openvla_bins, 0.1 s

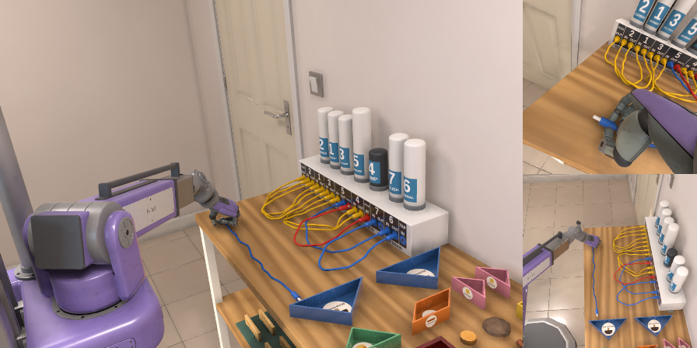R -119 167 1660, -9 81 58, 93 -13 33, 0, tips 17 34 105, 19 60 104, 6 36 87, -9 31 79, -18 32 70. Base. Camera 767, -11 -92 -38

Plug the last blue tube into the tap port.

128 128 128 128 128 128 0 129 136 122 130 121 122 128 127 127 128 128 127 129 128 126 128 128 128
